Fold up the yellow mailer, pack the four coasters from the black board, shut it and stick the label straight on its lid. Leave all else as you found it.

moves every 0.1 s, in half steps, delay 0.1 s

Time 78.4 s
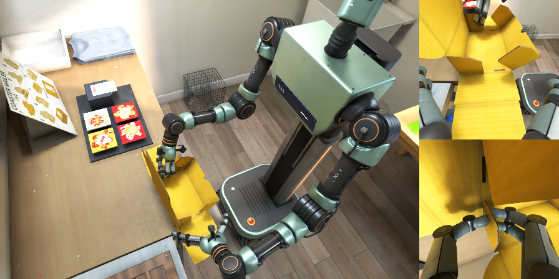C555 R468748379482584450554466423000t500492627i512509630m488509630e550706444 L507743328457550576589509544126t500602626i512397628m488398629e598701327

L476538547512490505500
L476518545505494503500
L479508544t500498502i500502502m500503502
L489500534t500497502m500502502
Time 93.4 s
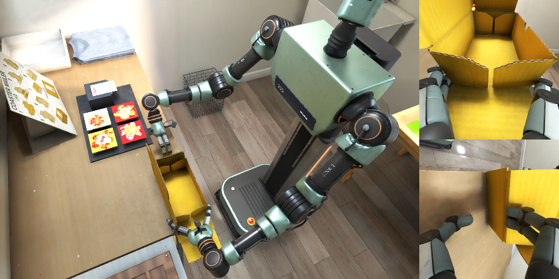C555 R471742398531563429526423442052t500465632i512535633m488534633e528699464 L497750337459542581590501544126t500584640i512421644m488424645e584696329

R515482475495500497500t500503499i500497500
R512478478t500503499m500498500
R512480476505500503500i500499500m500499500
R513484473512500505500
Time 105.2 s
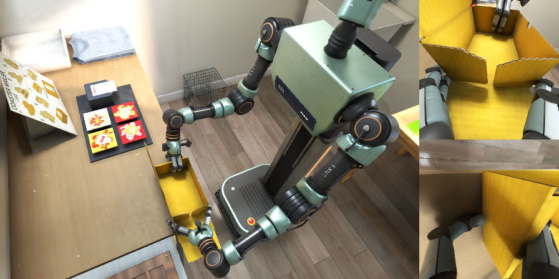C555 R478752386497582443548451427011t500484629i512513630m488512631e551708454 L497750337459542581590503544126t500586639i512420643m488423645e585696329

R499506498475494530500t500510494i500495498m500496497
R499514498478494531500i500495498
R502524499482496530500t500510495i500495499m500497497
R504532501485496521500t500509496i500494498m500496497
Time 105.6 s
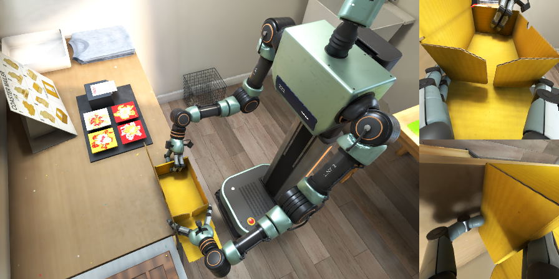C555 R476750385483574435557454432012t500484628i512515629m488512631e558710457 L498750337459542581589502545126t500586639i512420643m488424645e584696329

R507538502
R509540502t500508497m500496497
R509540504
hold
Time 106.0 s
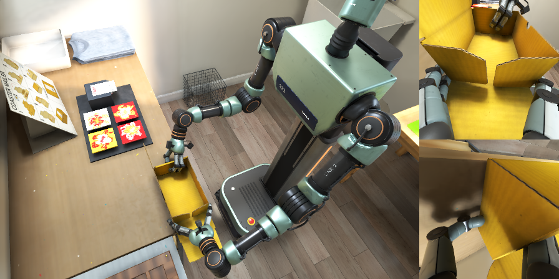C555 R476750385482574435557454432013t500484628i512516629m488512630e558710457 L498750337459542581589501545126t500586639i512420643m488424645e584696329

hold
R512524505496492499500t500506498i500495499m500498498
R512512505499492488500t500505499i500496499m500499498
R514508504503494480500t500504500i500497500m500500499
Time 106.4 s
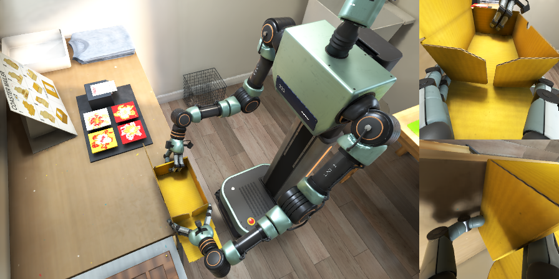C555 R476751385487576437555452432013t500484628i512515629m488513630e555710456 L497750337459542581589500545126t500586639i512420643m488424645e584696329

R514502504506496477500t500503500i500498500
R513502502510498478500
R511504501514500477500t500502499i500499500
R508508498522502481500m500499500
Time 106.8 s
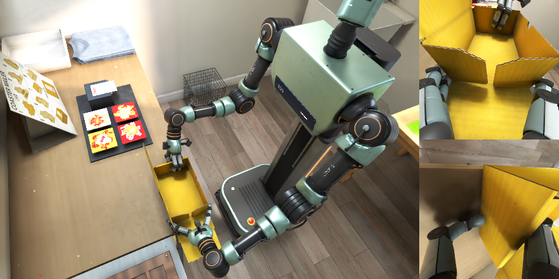C555 R478751386502583445546450427012t500485628i512514630m488513630e550708454 L497750337460542581590501544126t500586639i512420643m488424646e584696329

R505510496527504484500t500501500
R501510498529504485500
R498510501530502487500m500500499
R498504499530500487500m500500499
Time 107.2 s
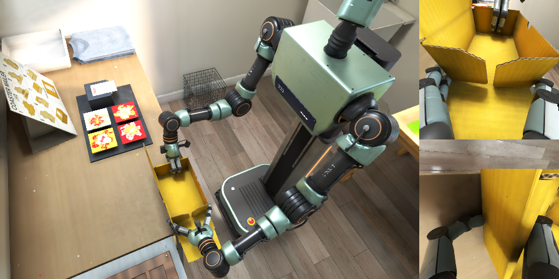C555 R478753386508591460541460418012t500485628i512514630m488514630e545704445 L497750337460542581590501544126t500586639i512420643m488424646e584696329

R503500495531500485500t500499500i500501500m500501500
R507498494528500483500t500498499i500502500m500502500
R507498494525500484500t500497499i500503500m500503500
R505498496514500492500m500502500
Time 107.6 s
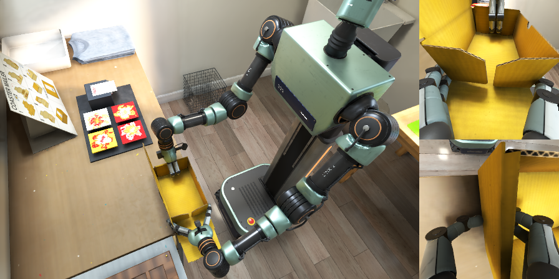C555 R478753386518596478537473411018t500481628i512516630m488516630e538698437 L497750337459542581590501544126t500586639i512420643m488424646e584696329

R504498499505500496500
hold
Rt500502500
hold
hold
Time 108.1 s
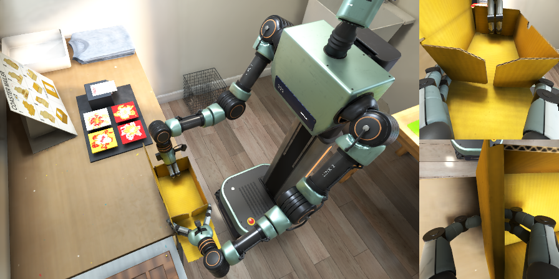C555 R479753386520596481537474411020t500480628i512517630m488517630e537697436 L497750337459542581590501544126t500586639i512420643m488424646e584696329

R501500504492500507500t500502500
R500500506481500512500t500505499i500496499m500496499
R498500509473500516500t500510496i500492497m500492497
R496500509473500514500t500514493i500489495m500488494
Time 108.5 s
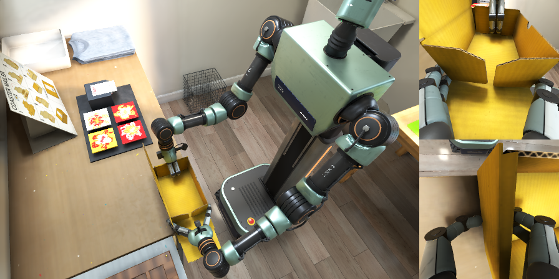C555 R478753386513595470539467414015t500483628i512515629m488515630e541701441 L497750337459542581590501544126t500586639i512420643m488424646e584696329

R502496506471500515500
R506494500468498513500t500512495i500492497m500492497
R508492498468496513500m500491496
R506492498470496513500t500512494i500491496
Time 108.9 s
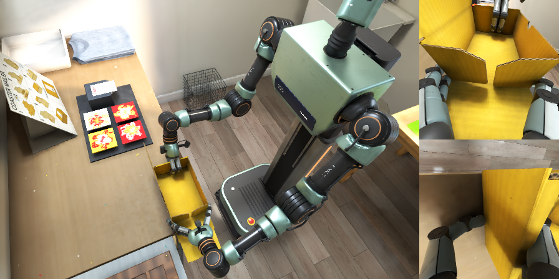C555 R478753387504587451544455422010t500485628i512513629m488511630e547706449 L497750337459542581590503544126t500586639i512420643m488424645e584696329

R504494499478496509500
Rt500513491
hold
hold
R501496498482496509500t500512493i500493497m500493495
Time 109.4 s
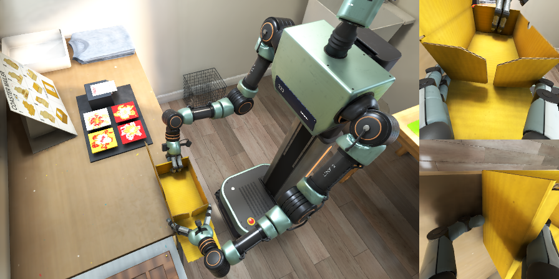C555 R478752387502585447545452424010t500484629i512512629m488511630e549707452 L497750337459542581590503544126t500586639i512420643m488423645e585696329

R501496498475494520500t500511493i500494497m500494495
R499500498472494527500t500511494i500495498m500495496
R499506498475494530500t500511494i500496498m500496496
R499516498478494531500
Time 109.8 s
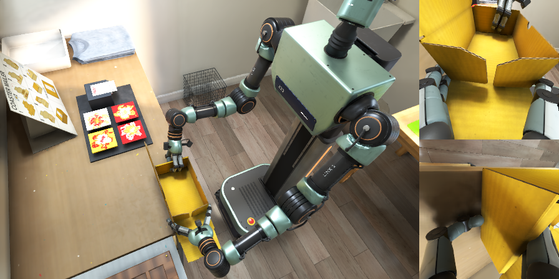C555 R477751386492579439552451430012t500483629i512513629m488511630e555709456 L498750337459542581590503544126t500586639i512420643m488423645e585696329

R502524499482496530500t500510495m500497496
R504532501486496523500t500509496i500494498m500496497
R507540502
R509540504
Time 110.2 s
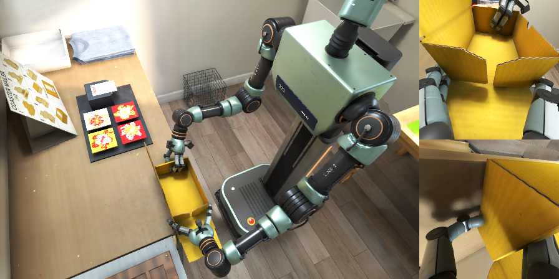C555 R476750385481573435558455432013t500483628i512515629m488511630e558710457 L498750337459542581589502545126t500586639i512420643m488423645e584696329

hold
Rm500496497
Rt500508497
hold
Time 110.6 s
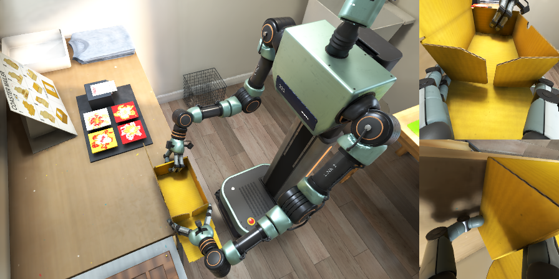C555 R476750385482574435557454432013t500483628i512515629m488511630e558710457 L498750337459542581589501545126t500586639i512420643m488424645e584696329

hold
R512524505495492497500t500512495i500490497m500493496
R514514504499492488500t500514493i500489496m500491495
R514508504503494480500m500491494
R516502506506496477500t500514492
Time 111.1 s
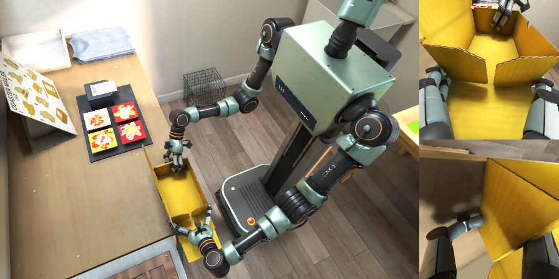C555 R476751386492579439552451430011t500484628i512513629m488511630e554710456 L497751337460542581590500544126t500586639i512420643m488425646e584696329

R515502502508498477500
R511504501512498478500
R508504500508498485500t500513494i500490494
hold
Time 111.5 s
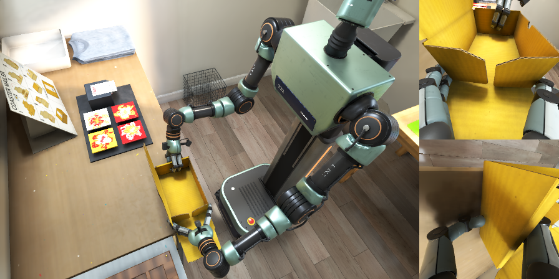C555 R478751386501583445547451427010t500486627i512513630m488512629e549708453 L498750337460542581590500544126t500587639i512420643m488425646e584696329

hold
R506502498499500498500
hold
hold
R506506500510506493500t500510496m500492496
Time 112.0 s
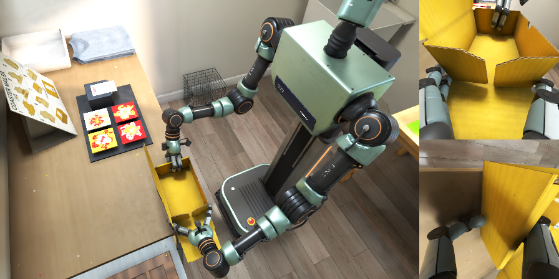C555 R478751386501583445546451426010t500486627i512513630m488512629e549708453 L498750337460542581590500544126t500586639i512420643m488425646e584696329

R509508502523512487500t500507498i500493495m500495498
R505512503530510483500t500504500i500495496m500496499 L501500504
R501514502530504483500t500502500i500497497m500498499
R502512499530502481500t500500501i500499500m500499500 L504500505i500503502
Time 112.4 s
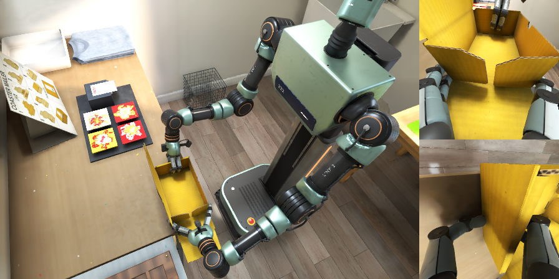C555 R478752387506591460538461416008t500487626i512513629m488513630e546705446 L498750337460542581590501544126t500586639i512420643m488425646e584696329

R503508497527502484500t500498500i500500501m500501500
R504502499518500489500t500498500i500502501 L504498505
R504500499507500496500 L504498507
R502500501m500501500
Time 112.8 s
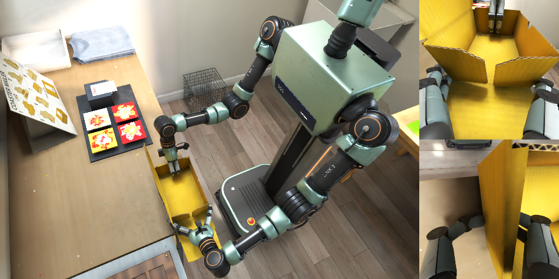C555 R478753387513595472534469411012t500484627i512514630m488514630e541701440 L498750337460542581590501544126t500586640i512419643m488424646e586697329

hold
hold
hold
Rm500499499 L501500502499500502500
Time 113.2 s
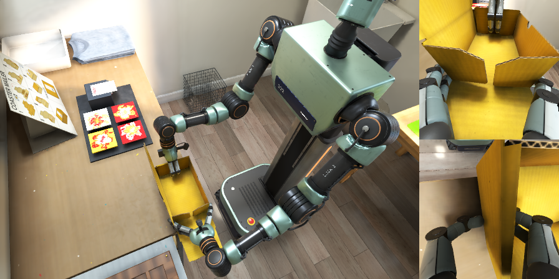C555 R478753387513595472534469411014t500484627i512515630m488515630e542701440 L499750338459542581590501545126t500586640i512419643m488424646e586698330

L501500502497500505500
L501500502497500505500
L502502501497500505500
hold
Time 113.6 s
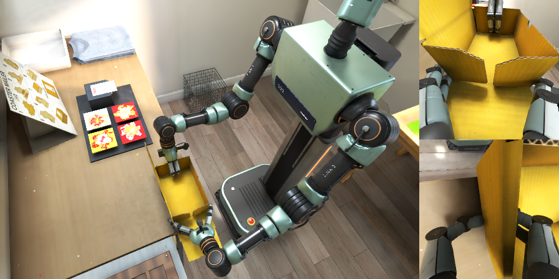C555 R478753387513595472534469411014t500484627i512515630m488514629e542701440 L499751338458542581590504544126t500586640i512419643m488424646e586698330

hold
L501500502499498502500
Rt500502500
hold
hold
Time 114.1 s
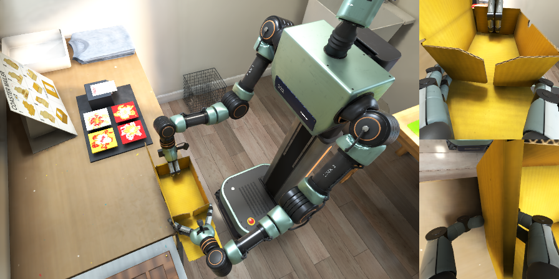C555 R478753387513595472534469411014t500484627i512515630m488514629e541701440 L499751338458542581589504545126t500586640i512419643m488424646e587698330

hold
Lm500505502
Rm500498499 Li500504501
Rm500498500
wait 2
Li500503502m500504502
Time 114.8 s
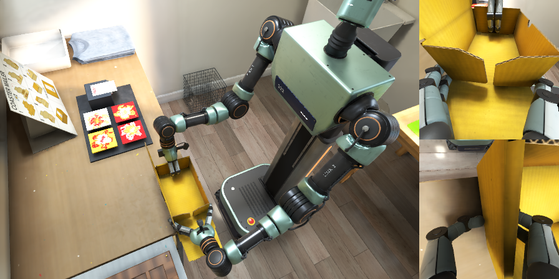C555 R478753387513595472534469411013t500484627i512515630m488514630e541701440 L499751338458542580589504544126t500586640i512419643m488424646e587698330

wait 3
R501500504489500505500t500499503i500501501m500500501
R500500506479500512500t500501502i500499500m500499500
R504498505471498515500t500503500i500497499m500497499
R505494503471498515500t500505498i500496498m500496498
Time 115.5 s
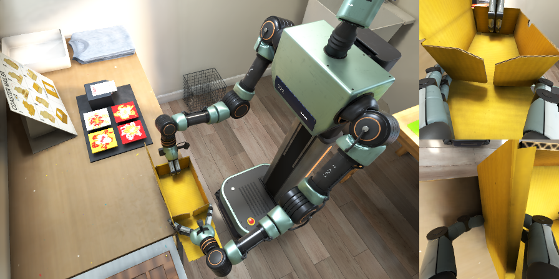C555 R478753387507592461537461416013t500484629i512514630m488514630e546705445 L499751338458542580589504545126t500585640i512419643m488424646e587698330

R504494501469498515500
R504494499470496513500t500505498i500497499m500496499
R504496499479496508500
hold
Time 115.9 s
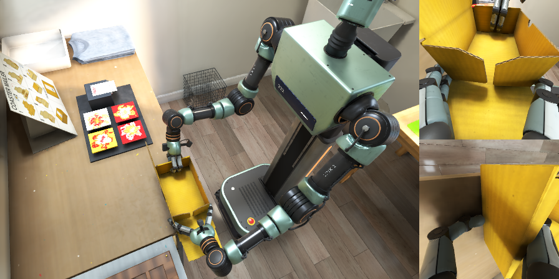C555 R479752387500584446543451424012t500484629i512513630m488512631e550708453 L499751338458542580590505544126t500585640i512419643m488424646e587698330

Rt500506497m500497498
hold
hold
R501496498488498510500t500508496i500495498m500495496
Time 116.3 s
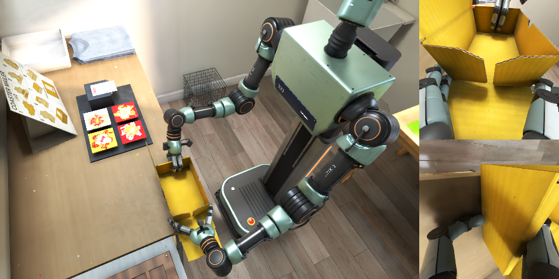C555 R478752387499584445543451424011t500484629i512513630m488512631e551708453 L499751338458542580590505544126t500585640i512419643m488424646e587698330

R499496498481498520500
R499498498479496527500
R499502498480496531500t500509496
R499514498482498532500
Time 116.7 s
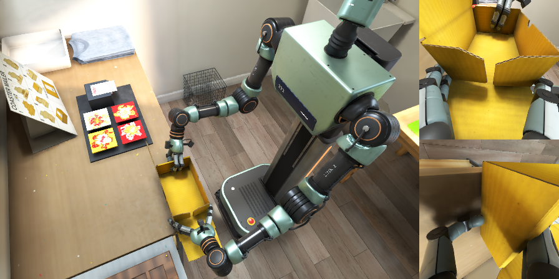C555 R478751387487577437551451429012t500484629i512513630m488512631e557710457 L499750337457542580589506544126t500585640i512419643m488424646e587698330

R500526500486498529500
R502534501489498520500
R504538501
R507540502
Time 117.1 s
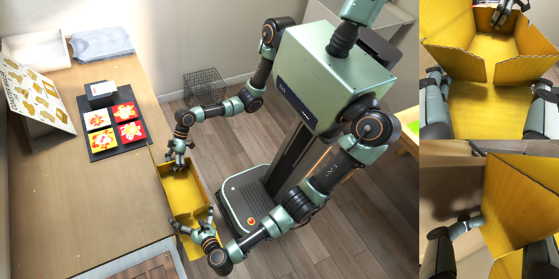C555 R476750386479573435554454430012t500484628i512515630m488512631e560710457 L499751338457542580589505545126t500585640i512419643m488424646e587698330

R507538502492494509500
hold
hold
R509538502
R509540502
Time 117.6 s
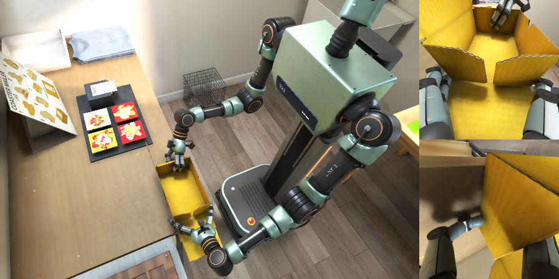C555 R476750386479574436554454430012t500484628i512515630m488512631e560711457 L499751338457542580589505545126t500585640i512419643m488424646e587698330

R508542500
R506544500
hold
hold
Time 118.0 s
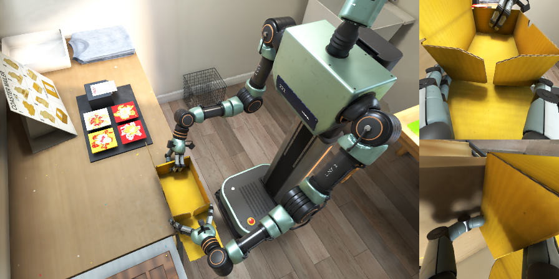C555 R476751386479574436554454430012t500485628i512516630m488512631e559710457 L499751338457542580589504545126t500585640i512419643m488423646e587698330

hold
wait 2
R509544502t500507498m500495497
R508546500t500506498i500493498
R508548500m500496497
